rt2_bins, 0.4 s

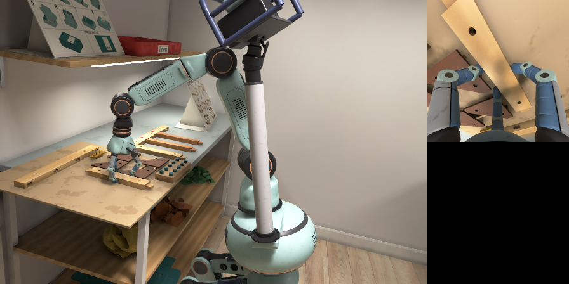R 414 185 25, 0 0 -100, 88 48 0, 52, tips 0 -34 146, 31 18 146, -29 15 146. Base. Camera -146 1157 534, 23 -92 -31, -95 -28 12

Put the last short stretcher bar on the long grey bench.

0 128 122 153 128 128 128 193 128 134 128 124 126 128 132 126 128 128 128 128
